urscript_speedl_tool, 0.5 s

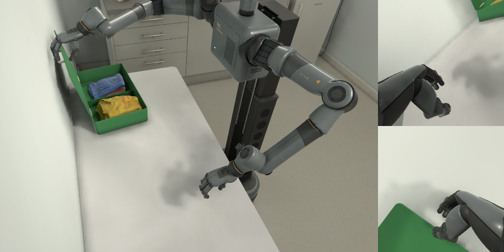R -508 698 1107, -31 94 -16, -84 -34 -42, 34, tips 17 21 123, 26 72 125, 6 72 124, -15 73 121. L 143 971 639, -5 100 -1, 98 5 22, 46, tips 16 -16 123, 26 -78 125, 6 -78 124, -15 -78 121. Base. Camera 1106, 4 70 71, 100 -5 0

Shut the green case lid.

speedl(in_tool([0.000, -0.014, 0.038, 0.00, 0.00, 0.00]), a=5) # right
rq_move(164) # right
set_thumb([0.000, 0.000, 0.000]) # right
set_index([0.000, 0.000, 0.000]) # right
set_middle([0.000, 0.000, 0.000]) # right
set_ring([0.000, 0.000, 0.000]) # right
speedl(in_tool([0.000, 0.000, 0.000, 0.00, 0.00, 0.00]), a=5) # left
rq_move(132) # left
set_thumb([0.000, 0.000, 0.000]) # left
set_index([0.000, 0.000, 0.000]) # left
set_middle([0.000, 0.000, 0.000]) # left
set_ring([0.000, 0.000, 0.000]) # left
set_base([0.000, 0.000, 0.000])
